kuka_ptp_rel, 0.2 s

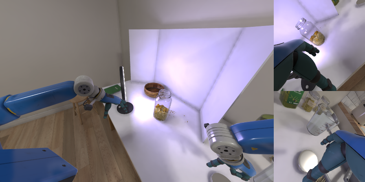R joints 113 70 -128 140 -94 87 -1, 358 -293 871, 0 1 -100, -11 -99 -1, 71, tips 15 -12 123, 16 106 123, 6 43 74. L joints 30 88 -21 128 96 -59 -2, 456 230 960, 0 0 -100, -65 76 0, 96, tips 15 12 123, 21 -106 124, 4 -106 125. Torso joints 533. Base. Camera 139 23 1344, 81 22 -55, 26 -97 0

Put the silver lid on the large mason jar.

R: PTP_REL {A1 -3.51, A2 3.86, A3 0.66, A4 0.58, A5 -2.17, A6 1.41, A7 1.17}
R: GRIP(71.3)
L: PTP_REL {A1 0.17, A2 -0.10, A3 -0.01, A4 -0.08, A5 0.03, A6 -0.18, A7 0.03}
